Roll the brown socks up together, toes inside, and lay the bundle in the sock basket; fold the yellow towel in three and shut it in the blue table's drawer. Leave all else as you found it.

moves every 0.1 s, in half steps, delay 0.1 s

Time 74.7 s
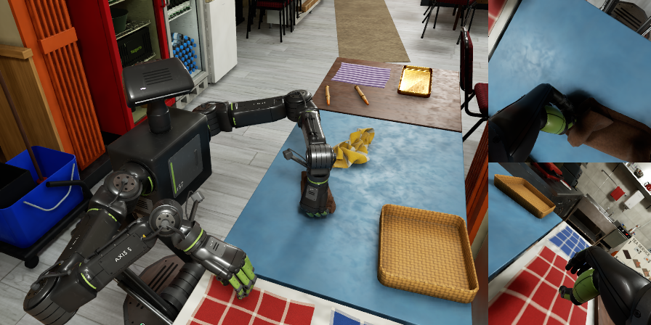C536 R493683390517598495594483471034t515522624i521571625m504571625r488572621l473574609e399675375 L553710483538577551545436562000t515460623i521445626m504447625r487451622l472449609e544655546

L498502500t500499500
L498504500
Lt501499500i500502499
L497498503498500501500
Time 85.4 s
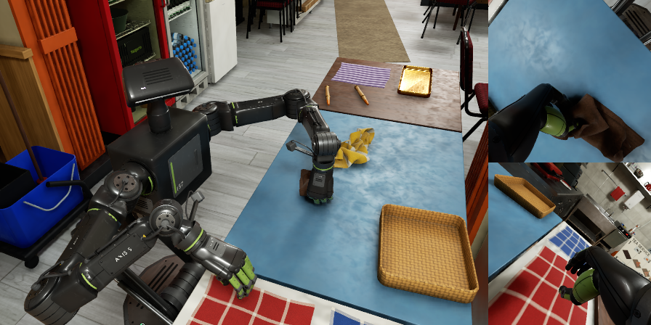C536 R493683390517598495594483471034t515522624i521571625m504571625r488572621l473574609e400676375 L557710498525577559530436571010t516468625i521442627m504444626r487449622l472449610e544660560

L498502500500500500500t500491498
L498504500t500492498r500503499
Li499506498
L498502500500500500500t500492498
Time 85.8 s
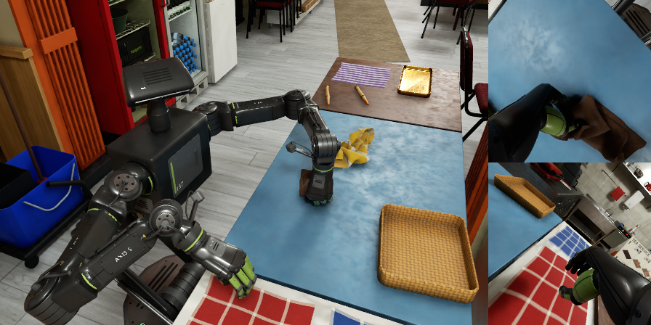C536 R493683390517598495594483471034t515522624i521571625m504571625r488572621l473574609e400676375 L556711498525577559531436571011t516470626i522443627m504444626r487450622l472450610e544661559

L498502500e500492494
Lt500492498i500505498e500496500
L500498502498500501500i500505499
L499490506491498504500
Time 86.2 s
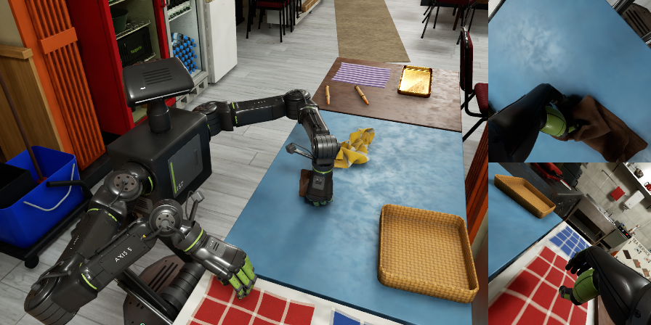C536 R493683390517598495594483471034t515522624i521571625m504571625r488572621l473574609e400676375 L556711497525577559531436570012t516471626i521443626m504445626r487451622l472450609e544660559

L500470515479496509500t500492499
L502446525466496514500
L504434540452494519500
L507434555445490521500l501501500
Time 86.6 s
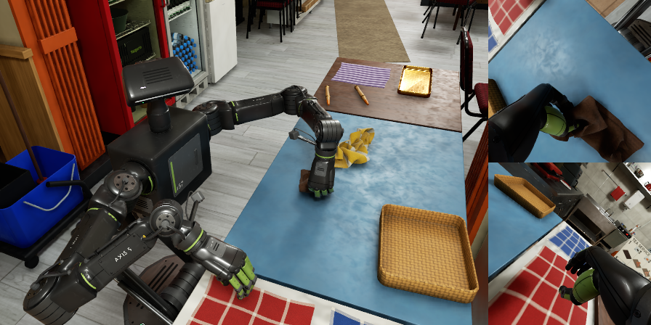C536 R493683390516599495594483471034t515522624i521571625m504571625r488572621l473574609e399675375 L556704500517588543533453582012t516470626i521443627m504445626r487451622l472450609e543660567

L513448571443488521500m500503499
L515464578444486519500
L514482576442486518500
L511498571440486518500
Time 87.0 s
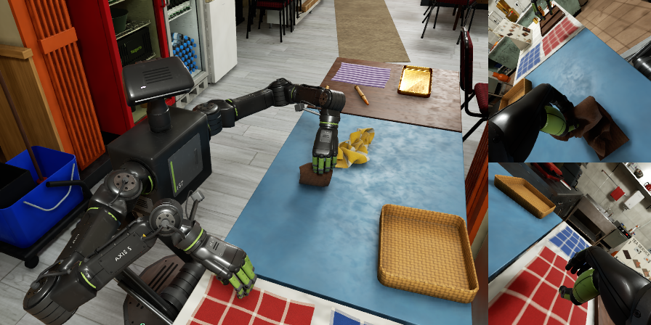C536 R493683391517598495594483471034t515522624i521571625m504571625r488572621l473574609e399675375 L558695512503600508530491595011t516470626i521443627m503445626r487451622l473451610e532665593

L509514562440488518500
L509526554440488516500
L507542545445488513500
L507546537454490509500
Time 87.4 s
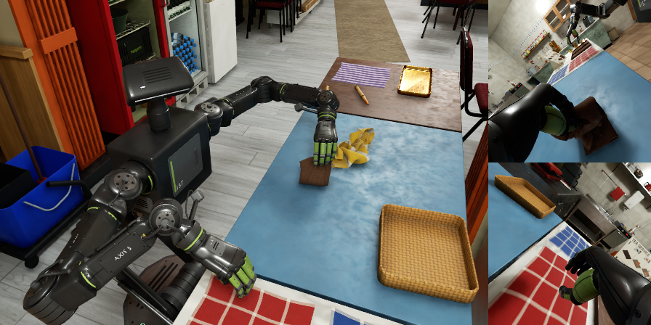C536 R493683391517598495594483471034t515522624i521571625m504571625r488572621l473574609e399675375 L560698525492591458517542589011t516470626i521443627m503445626r487452622l473451609e516670611

L505532522472494505500i500506498
L502516509487498501500
L500510502494500500500
L500510502494500500500e500508498
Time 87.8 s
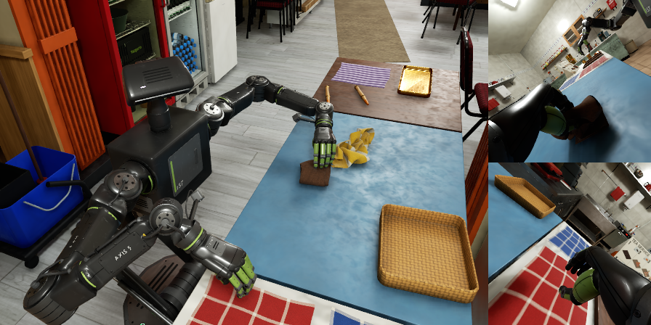C536 R493683391517598495594483471034t515522624i521571625m504571625r488572621l473574609e399675375 L561704529491581443512558580010t516470626i522444627m503445626r487452622l473451609e510671615

L499510504494500500500e498512500
Re500500502 Le498510500
L500500500
hold
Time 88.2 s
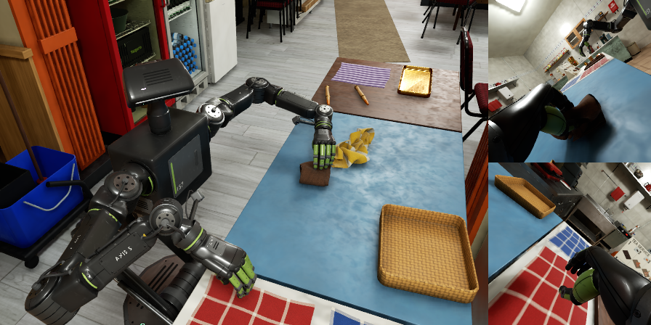C536 R493683391517598495594483471034t515522624i521571625m504571625r488572621l473574609e400676374 L561706529491579439512561578010t516470626i522444627m503445626r487452622l473451609e509672616

hold
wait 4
Lt499501500i500496501m500494502r499491503l496491502
L500498500t499522501i500473502m500477503r498467505l494473503
Lt499539498i499457499m500457501r500448501l498451495
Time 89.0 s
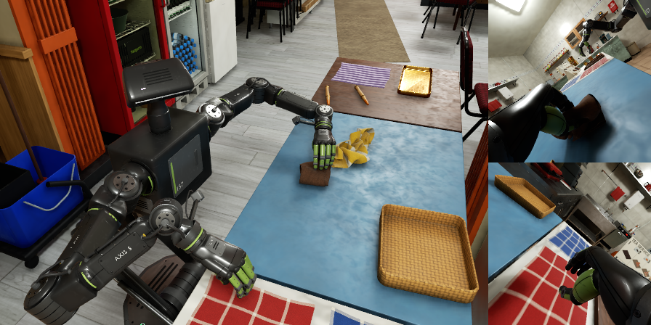C536 R493683391517598495594483471034t515522624i521571625m504571625r488572621l473574609e400676375 L561706529491579439512561578015t515471626i522441627m503441627r487447624l471446611e510672616

Lt500539496m501457497r501454497l502458492
Lt500527495i499475495r502473495l504477492
Lt501521494r501489496l504491495
L500506502t501520494i500494498m500496499l502494497
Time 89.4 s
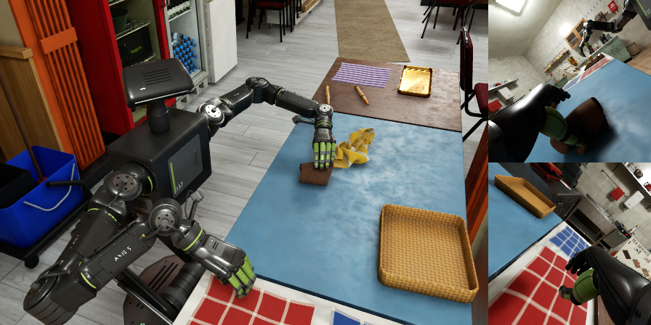C536 R493683391517598495594483471034t515522624i521571625m504571625r488572621l473574609e399676375 L561705529491579439512561578091t514503626i521398625m504396626r487396623l471401605e510672616

Lt501519493l501497499
L501510502500500502500t502518493l500499500
L501510502t502518493l500499500
hold
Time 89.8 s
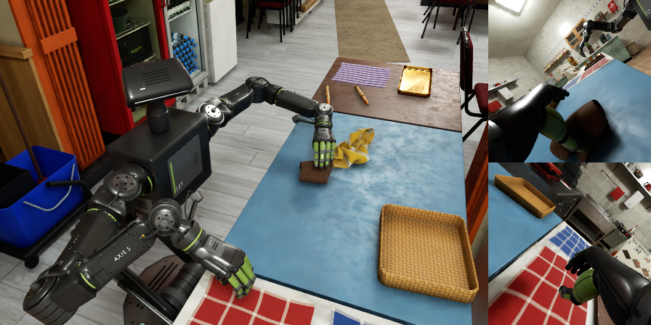C536 R492683391517598495594483471034t515522624i521571625m504571625r488572621l473574609e399676375 L561704529491579439512561578096t514510623i521394624m504394625r487393621l472397603e510672616

Lt502515494
hold
Lt503513494
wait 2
L501512502t503511495
L501510504
L501508504
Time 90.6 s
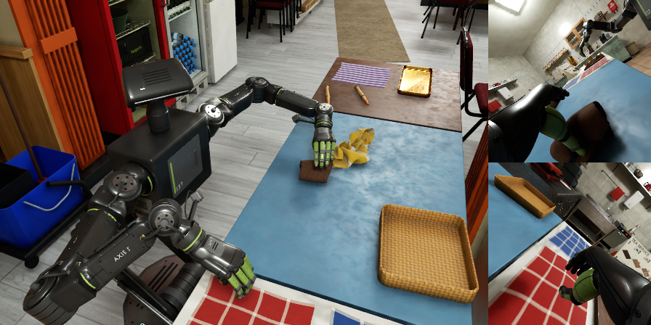C536 R493683391517598495594483471034t515522624i521571625m504571625r488572621l473574609e399676375 L561704529491579440512561578096t515514622i521394624m504394625r487393621l472397603e509672616

L501506502t502509496
L501504502
L501502502t502507497
L501498504t501506498
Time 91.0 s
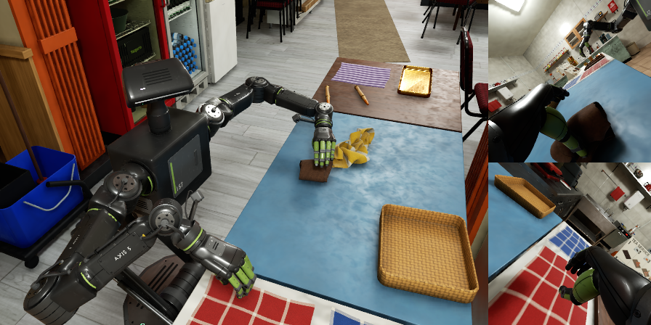C536 R493683391517598495594483471034t515522624i521571625m504571625r488572621l473574609e400676375 L561703529491579440512561578096t516517621i521394624m504394625r487393621l472397603e509672616

L501494504500500500500t501504498
L500482508506500500500t500502499
L501470511511500499500t500499500
L500462506519500497500t499495502
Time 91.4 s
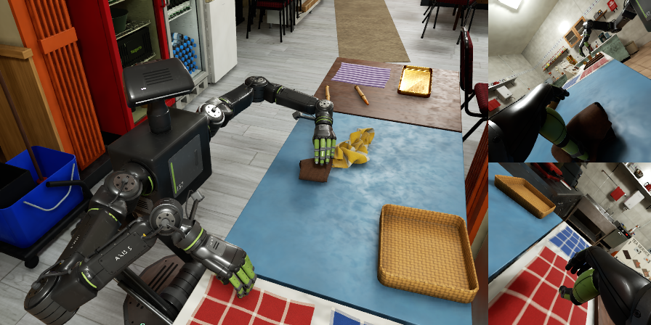C536 R493683391517598495594483471034t515522624i521571625m504571625r488572621l473574609e400676375 L562701531491581442512558580096t517520620i521394624m504394625r487393621l472397603e509672616

L498460500530500495500t500493503
L497462487541500494500t499494502e523510481
L496470474549500494500e544520464
L495482462551498492500t499498501
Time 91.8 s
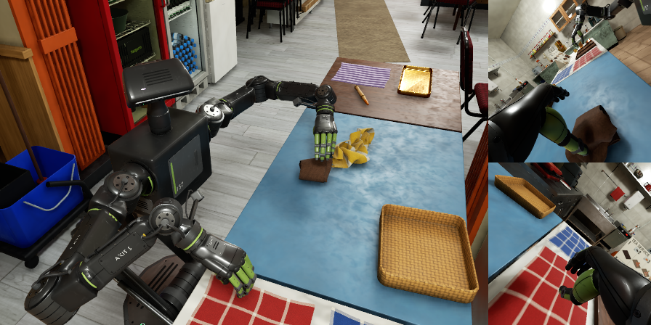C536 R493683391517598495594483471034t515522624i521571625m504571625r488572621l473574609e400676374 L561694531494591460514541590096t516514622i521394624m504394625r487393621l472397603e511672615

L497494456549498492500
L497500462539498493500
L497502472526498496500
L497500487513500497500
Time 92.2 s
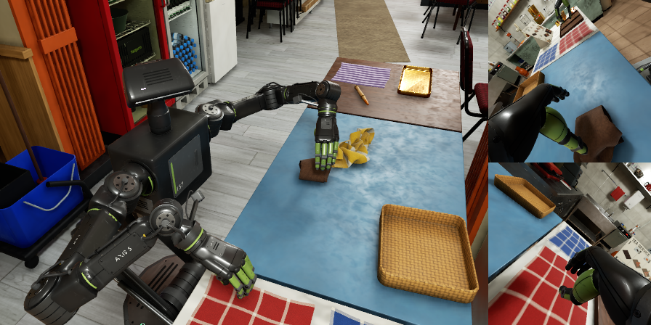C536 R493683391516598495594483471034t515522624i521571625m504571625r488572621l473574609e400676375 L561693524499600494514506599096t515512623i521394624m504393625r487393621l472397603e524675603

hold
hold
L500500500500500500500
hold
L497504503
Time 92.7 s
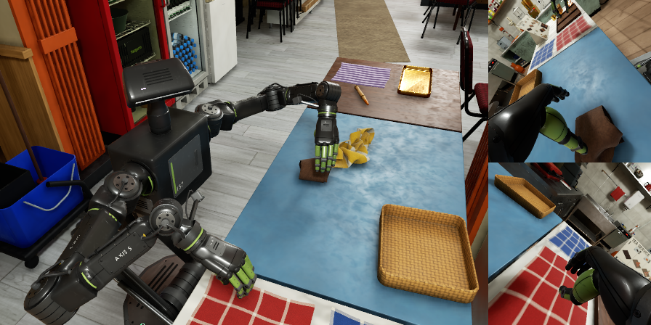C536 R493683391517598495594483471034t515522624i521571625m504571625r488572621l473574609e400676375 L560693523500600500514500599096t515512623i521394624m504393625r487393621l472397603e526675601

L496518517
L493536529500502500500
L491554537500504500500
L492562533
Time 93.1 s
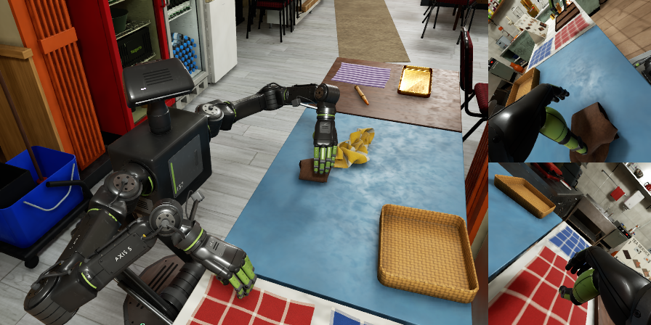C536 R493683391517598495594483471034t515522624i521571625m504571625r488572621l473574609e399676375 L560697526500600500515500599096t515512623i521394624m504393625r487393621l472397603e523675604

L495558519
L499548506
L500536500
L500522500
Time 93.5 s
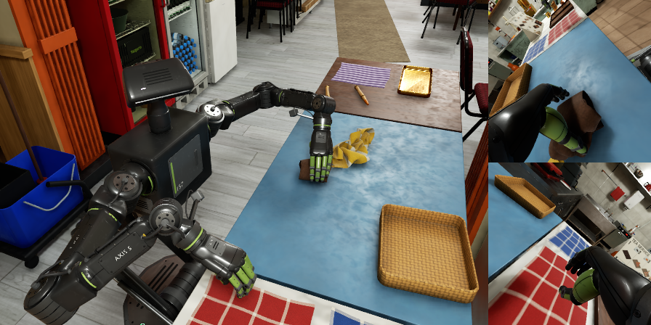C536 R493683391517598495594483471034t515522624i521571625m504571625r488572621l473574609e399676375 L559710530500600500516500599096t515512623i521394624m504393625r487393621l472397603e518676609

L500510502
hold
hold
hold
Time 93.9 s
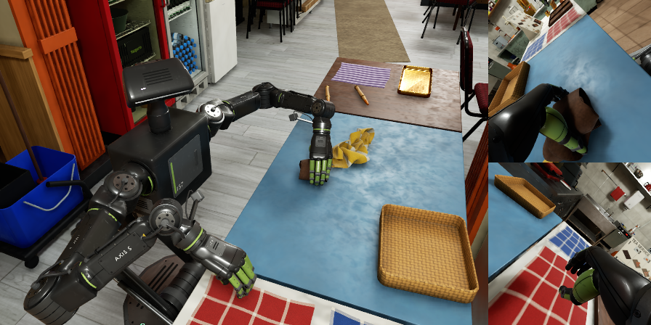C536 R493683391517598495594483471034t515522624i521571625m504571625r488572621l473574609e399676375 L559713530500600500516500599096t515512623i521394624m504393625r487393621l472397603e517676609

Lt500491501i500514501m500511500r500511500l500508504
Lt500489501i500516501m500513500r500513500l500510505
Lt500485501i500514501m500513501r500513500l500510505
L500500500t500487500i500512500m500513500r500513500l500511503
Lt500487500i500512500m500513500r500513500l500511502
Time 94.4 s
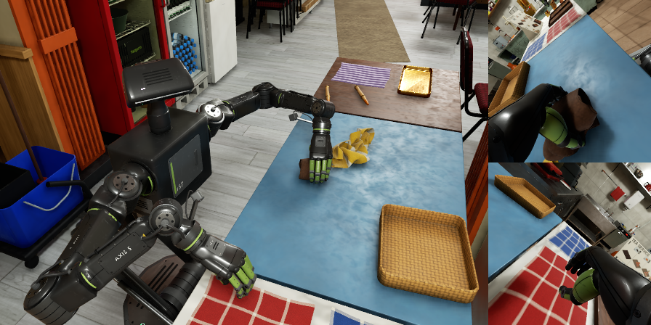C536 R493683391517598495594483471034t515522624i521571625m504571625r488572621l473574609e399676375 L559713530500600500516500599081t515502624i521409625m504403625r487405621l472407608e517676609

Lt500486500i500511500m500512500r500513500l500513500
Lt500487500i500512500m500512500r500512500l500510500
Lt500488500i500511500m500512500r500512500l500509500
Lt500490500i500505500m500512500r500505500l500505500
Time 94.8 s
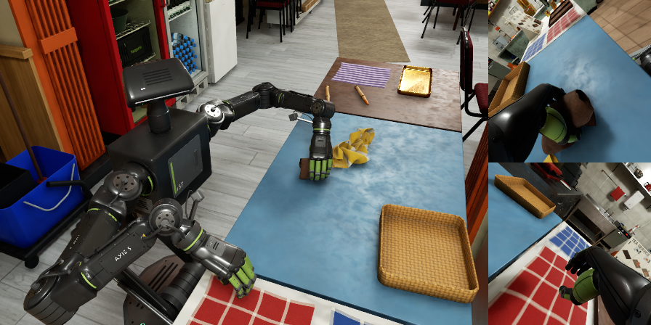C536 R493683391517598495594483471034t515522624i521571625m504571625r488572621l473574609e399676375 L559713530500600500516500599048t515485624i521423626m504420625r487423621l472423609e518676609

Lt500498500i500505500m500505500r500504500
Lt500497500m500504500
Lt500497499i500504499m500501500r500506500l500504500
Lt502478495i500513497m500506499
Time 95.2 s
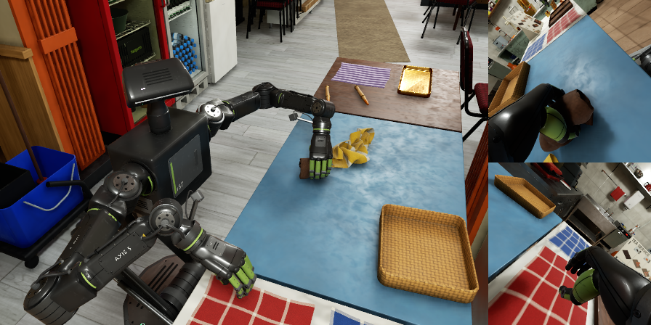C536 R493683391517598495594483471034t515522624i521571625m504571625r488572621l473574609e399676375 L559713530500600500516501599037t515480624i521427626m504428625r487429621l472427609e518676609

Lt503464487i499520494m500510497r500505500l500504500
Lt503467488i499518495m500510497l500503500
Lt502482493i500512497m500508498r500504500l500504500
Lt501493499i500508499m500504500r500504500l500504500
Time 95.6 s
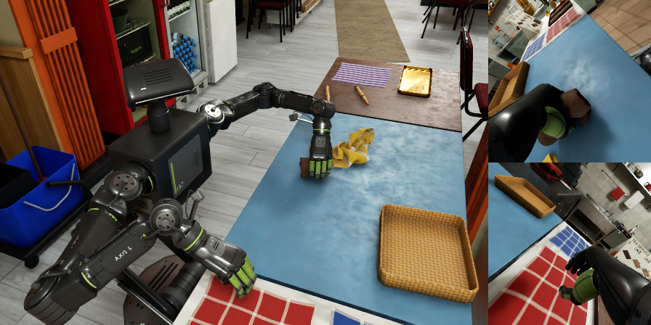C536 R493683391517598495594483471034t515522624i521571625m504571625r488572621l473574609e400676375 L559713530500600500516500599012t516462620i520436624m504434624r487434621l472432609e518676609

Lt501498500i500505500r500505500l500504500
Lt500500501r500505500l500504500
Lt500500501i500504500m500503500l500504500
Lt500500501i500502500r500503500
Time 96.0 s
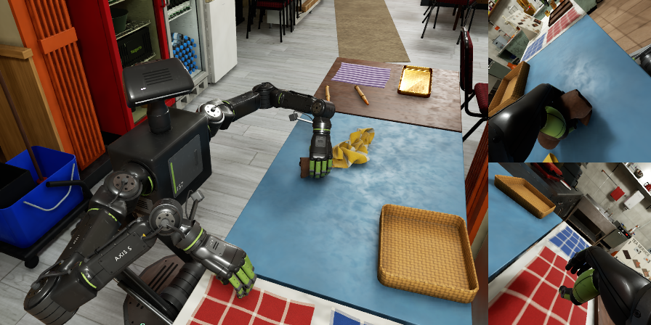C536 R493683391517598495594483471034t515522624i521571625m504571625r488572621l473574609e400676375 L559713530500600500516500599016t515467623i521436625m504436625r487439622l472437609e518676609

Lt500499500
Li500502500r500502500l501501500
Lt500499500
L500498500t500499500i500501500
L500492500t500499500r500502500l500501500
L500482500
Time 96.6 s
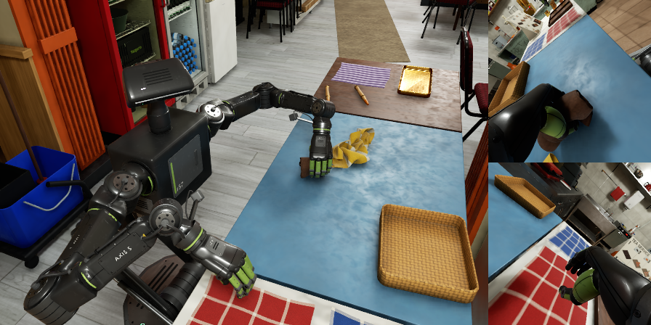C536 R493683391517598495594483471034t515522624i521571625m504571625r488572621l473574609e399676375 L559713530500600500516500599019t515471624i521437625m504437625r487441622l473440609e518676609

L500468498t500499500
L501456496
L504450493500498500500
L508448485498494500500m500501500
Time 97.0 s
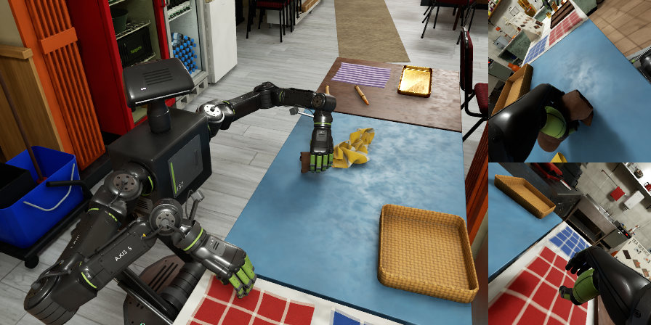C536 R493683391517598495594483471034t515522624i521571625m504571625r488572621l473574609e400676375 L559707530500600500516500599020t515472625i521436625m504437625r487442622l472441609e519676608

L519446472494484500500e522494479
L529444458492478500500e528494472
L534446449492474500500e531494467
L531452450492474500500
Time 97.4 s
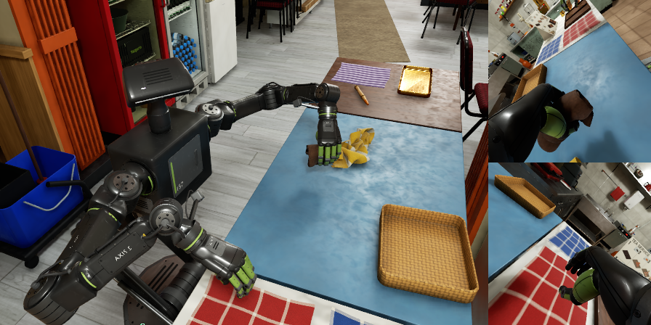C536 R493683391517598495594483471034t515522624i521571625m504571625r488572621l473574609e399675375 L564694523500600496503504600020t515472625i521436625m504437625r487442622l472441609e524675604

L524464463494480499500
L514478479496488499500
L504488491498494500500
hold
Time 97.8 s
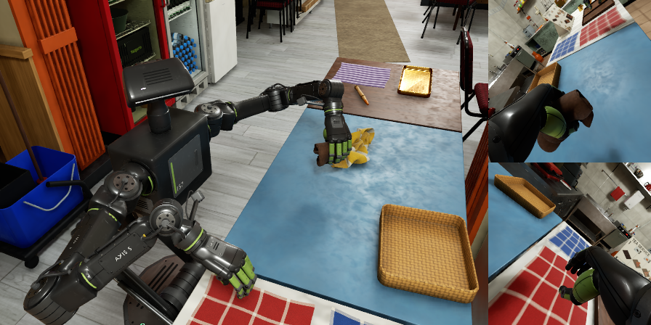C536 R493683391516598495594483471034t515522624i521571625m504571625r488572621l473574609e399675375 L568687515500600492490508599020t515472625i521436625m504437625r487442622l472441609e529674598

hold
hold
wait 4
L507498487498496500500
L517498471496492499500
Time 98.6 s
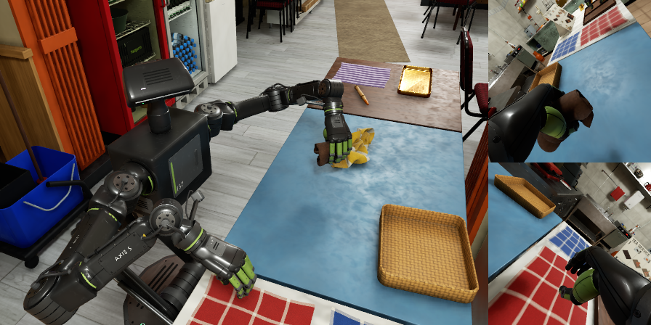C536 R493683391517598495594483471034t515522624i521571625m504571625r488572621l473574609e399675375 L568687515501600492490508599020t515472625i521436625m504437625r487442622l472441609e529674598

L530498448494488499500
L541500428495484497500
L548500415493482496500
L550498409493480496500
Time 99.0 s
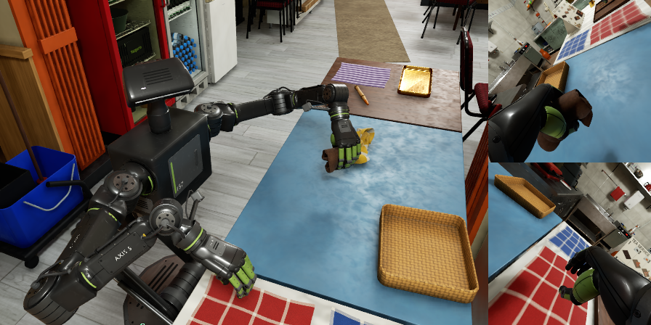C536 R493683391517598495594483471034t515522624i521571625m504571625r488572621l473574609e399675375 L574687507502599489483511598020t515472625i521436625m504437625r487442622l473441609e534675590

L550498409493478496500
L550498409491478496500
L549498411491478496500e522494429
L551496412491480494500e519492424
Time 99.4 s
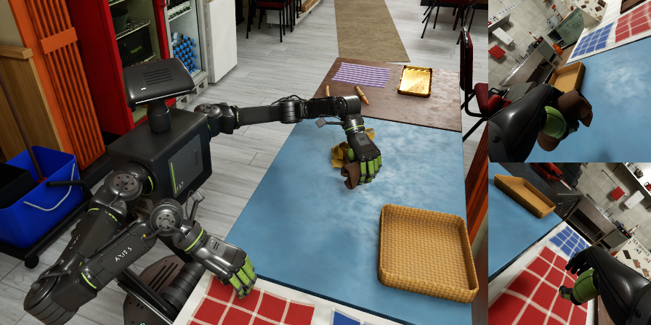C536 R493683391516598495594483471034t515522624i521571625m504571625r488572621l473574609e399675375 L586687485506598484467517593020t515472625i521436625m504437625r487442622l473441609e541676574

L552496410491480494500e517490416
L550500409491478496500e511492416
L549502413491478496500
L550508418491478494500
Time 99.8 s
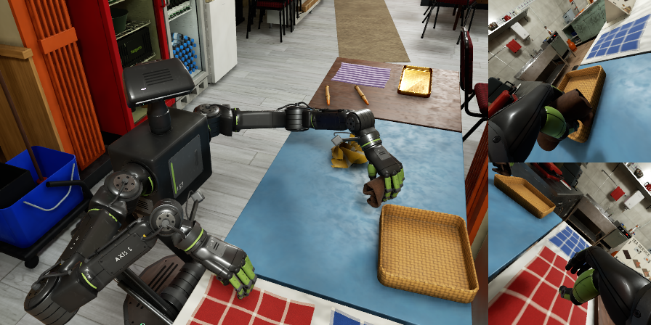C536 R493683391516598495594483471034t515522624i521571625m504571625r488572621l473574609e400676375 L598688465511597479454524586020t515472625i521436625m504437625r487442622l473441609e545674556

L550526426491476494500
L548544440492474492500l500501500
L539554458493478494500
L529558474495486495500
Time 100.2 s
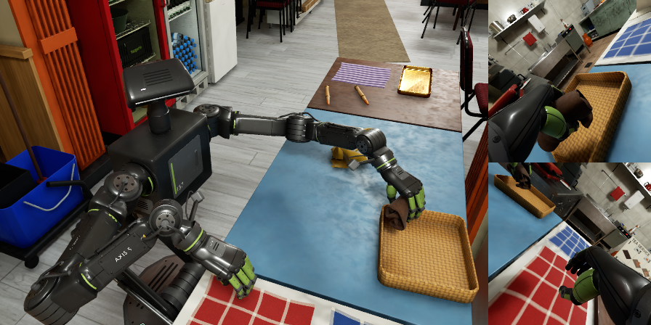C536 R493683390517598495594483471034t515522624i521571625m504571625r488572621l473574609e399676375 L609693448519595476441530575020t515472625i521437625m504437625r487443622l472441609e544674539

L517554488497492497500
L509546496
L504530501
L503520503
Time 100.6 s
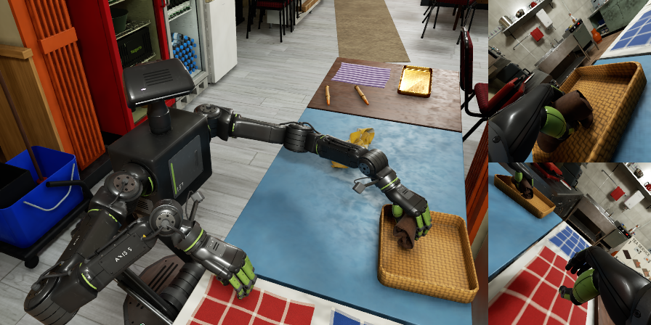C536 R493683390517598495594483471034t515522624i521571625m504571625r488572621l473574609e399676375 L613705444522595476437533570020t515472625i521437625m504437625r487443622l472441609e543679534

L501508502
hold
hold
hold
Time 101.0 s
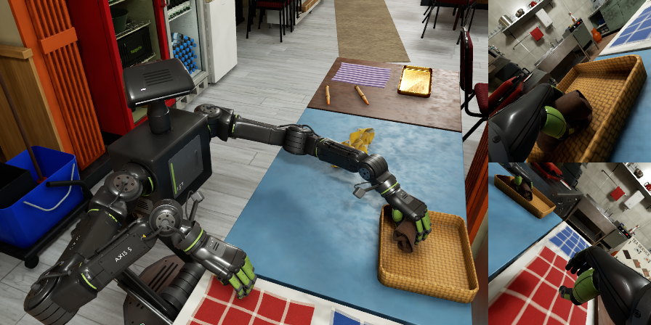C536 R493683390517598495594483471034t515522624i521571625m504571625r488572621l473574609e399676375 L614708444522594476437533570020t515472625i521437625m504437625r487443622l472442609e543681533

hold
hold
L499496504
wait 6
Lt500501500i500498501m500498501r500497500l499496501
Lt500511500i500487501m500487501r500488501l499487502
L500496502t500521500i500477500m500479501r500476501l499471500
Lt500522499i500477499m500476499r501473500l501474499
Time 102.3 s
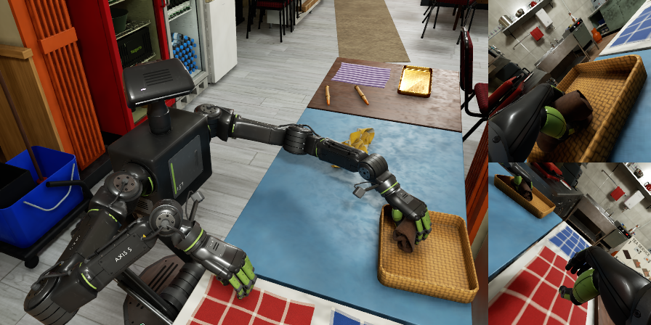C536 R493683390517598495594483471034t515522624i521571625m504571625r488572621l473574609e399676375 L614708444522594476437533570027t515475625i521433626m504433626r487439622l472437611e543681533

Lt500516499r501481499l501484497
Lt500507499r500489498l501492497
Lt500502500r500495499
hold
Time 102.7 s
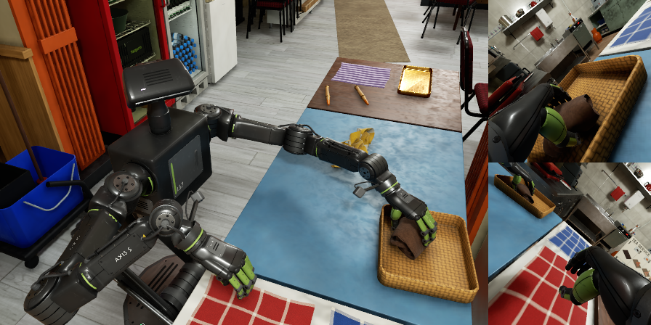C536 R493683390517598495594483471034t515522624i521571625m504571625r488572621l473574609e399676375 L614707444522594476437533570071t515497624i521410625m504410625r488412622l473413610e543681533

hold
L499496504
L499494504
hold
L500494502
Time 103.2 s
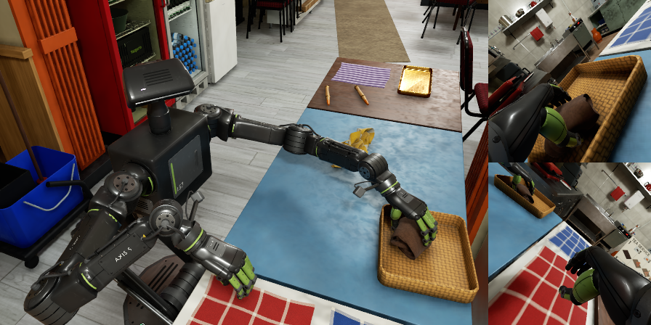C536 R493683390517598495594483471034t515522624i521571625m504571625r488572621l473574609e399676375 L614707444522594476437533570072t515497624i521410625m504409625r488409622l473411609e543681533

L500494502
L498494501
L498494501
L500492502
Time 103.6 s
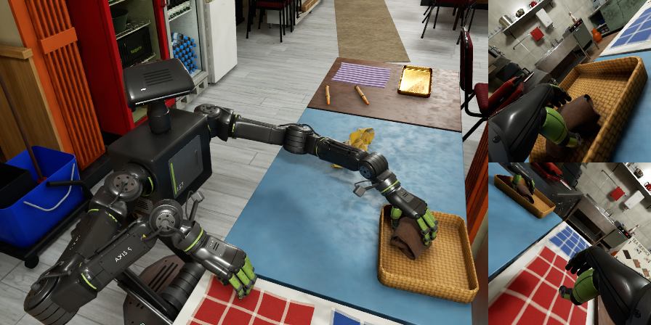C536 R493683390517598495594483471034t515522624i521571625m504571625r488572621l473574609e399676375 L614707444522594476437533570072t515497624i521410625m504409625r488409622l473411609e543680533

L500492502
L497488503
L497482505
L496474507
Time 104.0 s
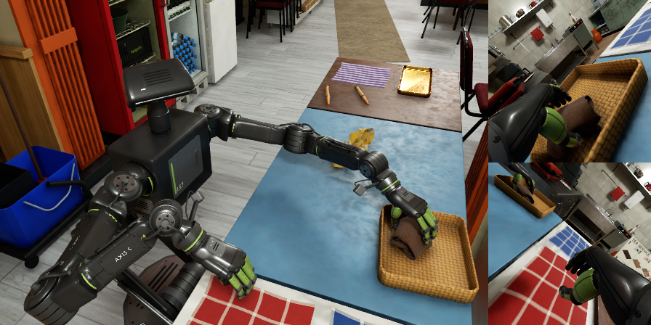C536 R493683390517598495594483471034t515522624i521571625m504571625r488572621l473574609e399676375 L614705444522594476437533570072t515497624i521410625m504409625r488409622l473411609e543680533

L494468507e504478507
L492462508e506474508
L489458510502502500500e502480509
L480452515505504503500
